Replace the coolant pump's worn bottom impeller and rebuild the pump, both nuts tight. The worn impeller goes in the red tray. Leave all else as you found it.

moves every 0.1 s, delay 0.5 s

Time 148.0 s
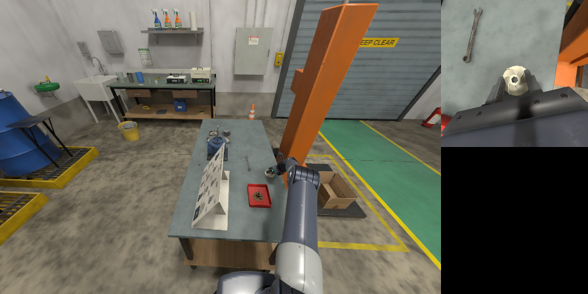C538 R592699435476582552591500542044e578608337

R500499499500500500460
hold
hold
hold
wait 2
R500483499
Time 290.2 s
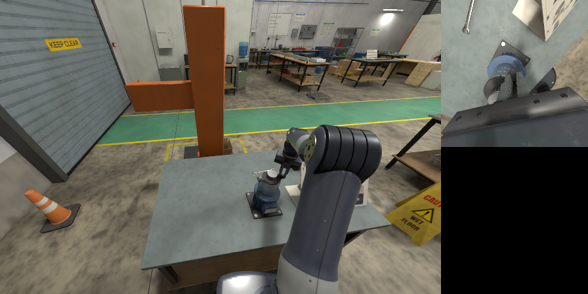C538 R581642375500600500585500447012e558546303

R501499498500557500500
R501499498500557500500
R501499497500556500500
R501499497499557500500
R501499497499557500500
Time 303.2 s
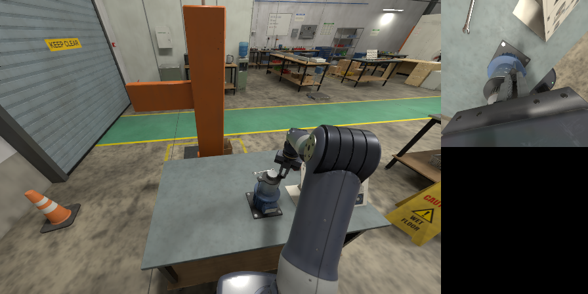C538 R581643375500600500586500449013e558546303

R500499499500556500500
R500499499500557500500
R500499499500558500500
R500499499500557500500
R500499499500557500500
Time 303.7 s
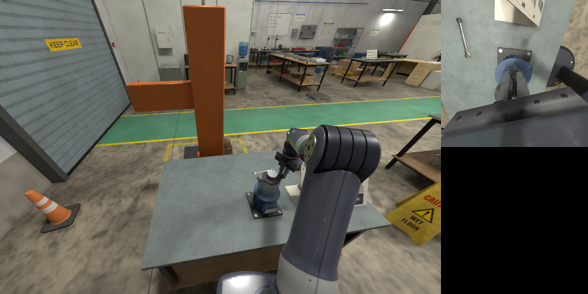C538 R581643375500600500544500410012e558546303

R500499498500557500500
R500499498500557500500
R500499498500557500500
R500499498500558500500
R500499498500558500500
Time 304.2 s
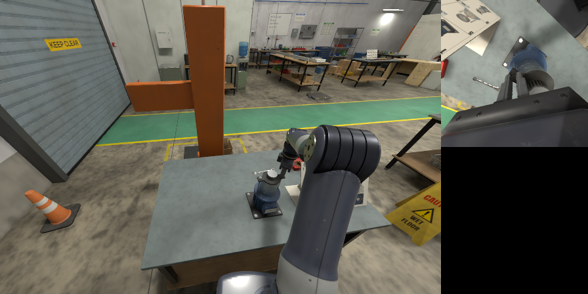C538 R581643375500600500441500419012e558546303

R500499498500557500500
R500499498500556500500
R500499498500557500500
R499499498500557500500
R499499498500558500500
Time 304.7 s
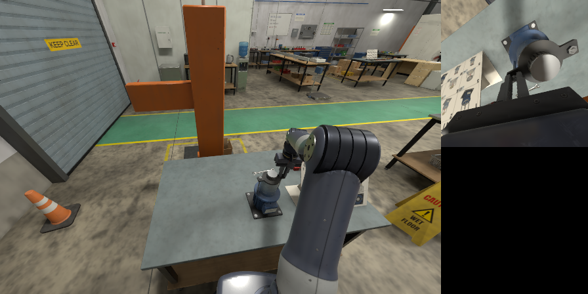C538 R581643375500600500401500516012e558546303

R499499498501557500500
R499499499501557500500
R499499499500558501500
R499499499500557501500
R499499499500556500500
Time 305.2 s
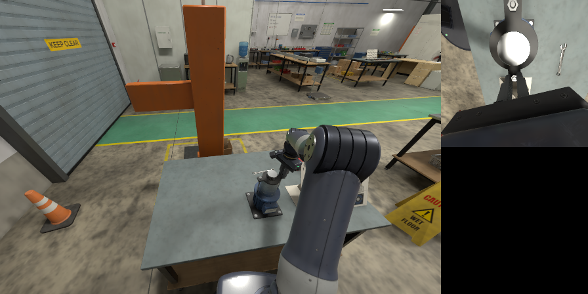C538 R581643375500600500468500595012e558546303

R500499499500544500500
R500499499500522500500
hold
hold
R499499499501499500510
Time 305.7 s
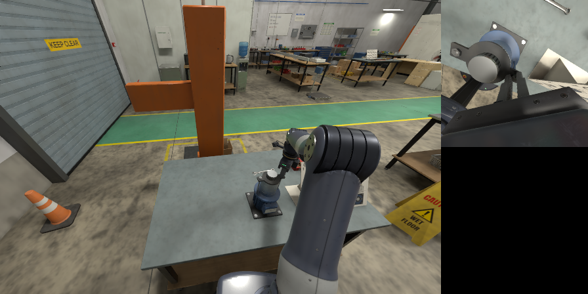C538 R581643375500600500569500572012e558546303

R499499499501499500509
R500499499500500500500
hold
R501499499500496500500
R500499499500476500500
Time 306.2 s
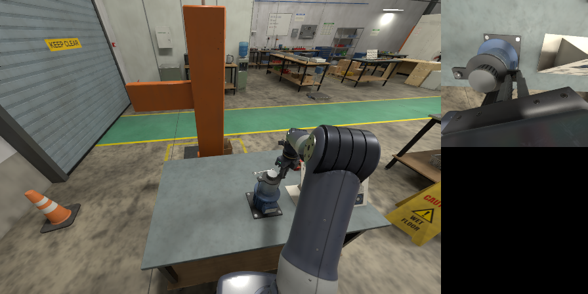C538 R581643375500600500587500549012e558546304

R500499499500454500500
R500500499500444500500
R500500499500443500500
R500499499500443500500
R500499499500443500500
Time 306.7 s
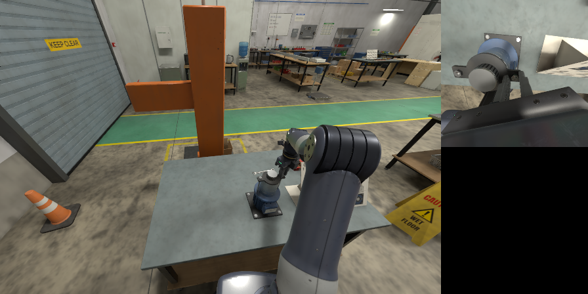C538 R581643375500600500583500555021e558546303

R500499499500443500500
R500500499500443500500
R500500499500444500500
R500499499500443500500
R500499499500442500500
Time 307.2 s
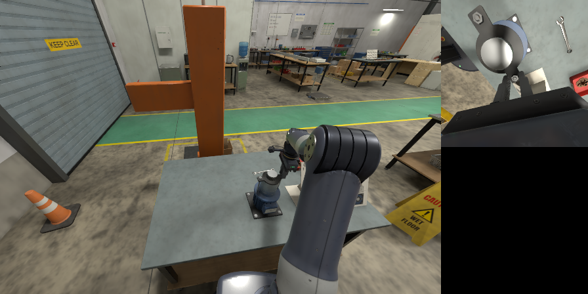C538 R581643375500600500504500600021e558546303

R501499499500442500500
R501500499500442500500
R500500499500443500500
R500499499500443500500
R500499499500443500500
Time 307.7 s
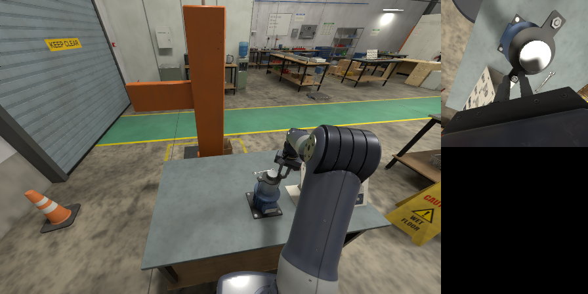C538 R581643375500600500409500541021e558546303

R500499500500443500500
R500499500501444500500
R500500499501444500500
R500499498500442499500
R500499499500443499500
